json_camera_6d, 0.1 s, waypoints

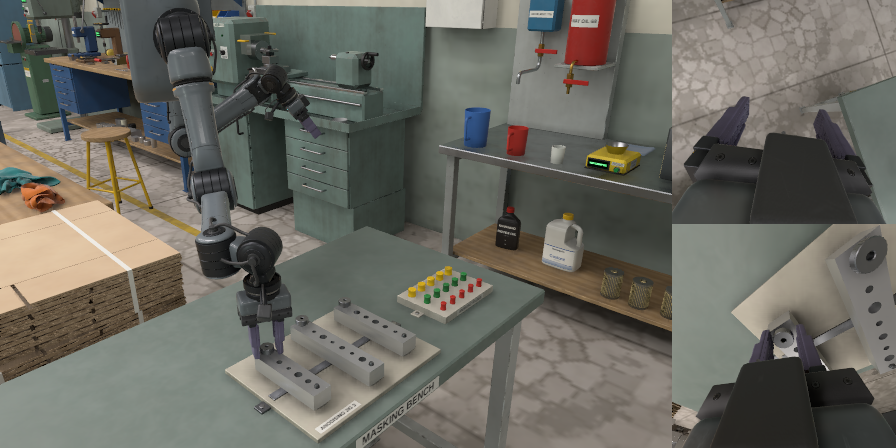R -133 239 1086, 2 92 39, 94 -15 30, 35. L -79 -313 1870, 56 69 46, 28 37 -89, 94. Base. Camera 1526, -2 -92 -39
{"right": {"position": [-0.133, 0.239, 1.086], "rotation": [-0.333, -0.364, 0.870, 0.943, -0.145, 0.300], "gripper": 0.035}, "left": {"position": [-0.079, -0.313, 1.870], "rotation": [0.782, -0.622, -0.018, 0.276, 0.373, -0.886], "gripper": 0.094}, "base": [0.000, 0.000, 0.000]}

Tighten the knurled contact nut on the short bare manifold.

{"right": {"position": [-0.133, 0.239, 1.086], "rotation": [-0.718, -0.261, 0.645, 0.695, -0.292, 0.657], "gripper": 0.000}, "left": {"position": [-0.079, -0.314, 1.870], "rotation": [0.785, -0.619, -0.014, 0.275, 0.370, -0.887], "gripper": 0.094}, "base": [0.000, 0.000, 0.000]}
